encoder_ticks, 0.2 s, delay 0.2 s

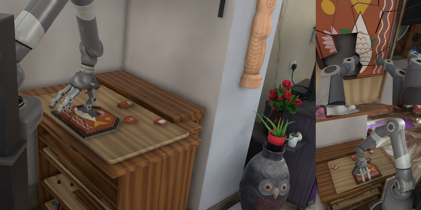R joints 52 32 29 120 -28 51 -161, 432 -161 51, -14 16 -98, -68 70 21, 50, tips 0 -39 176, 30 112 167, 0 34 179, -30 111 167. Torso joints 710. Base. Camera -999 -486 706, 92 -2 -38, 3 -99 10
2637,2413,2381,3413,1729,2629,222,50,0,-39,176,30,112,167,0,34,179,-30,111,167,710,0,0,2048

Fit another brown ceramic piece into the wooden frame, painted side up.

2619,2391,2372,3396,1747,2657,284,60,0,-43,176,30,121,160,0,41,179,-30,122,159,710,0,0,2048
